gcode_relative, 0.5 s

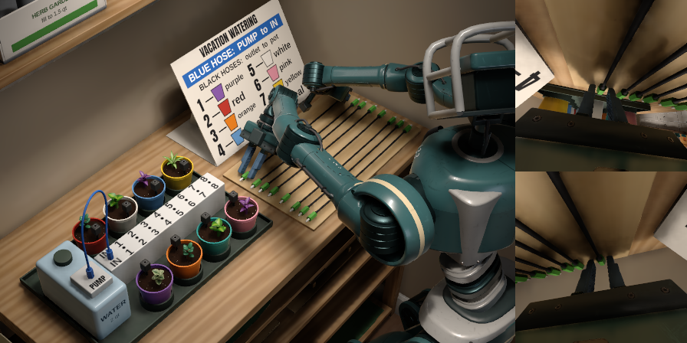R 647 -246 28, 14 -68 -72, 98 19 1, 22. L 565 164 27, -14 67 -73, -98 -20 0, 22. Base. Camera -636 1100 1488, 56 -45 -69, -62 -78 1

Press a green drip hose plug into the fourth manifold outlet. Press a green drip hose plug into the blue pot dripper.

T1 G91 G1 X0.8 Y-2.4 Z-3.7 A0.1 B0.2 C0.0 S21.5
T2 G91 G1 X0.0 Y1.3 Z-3.7
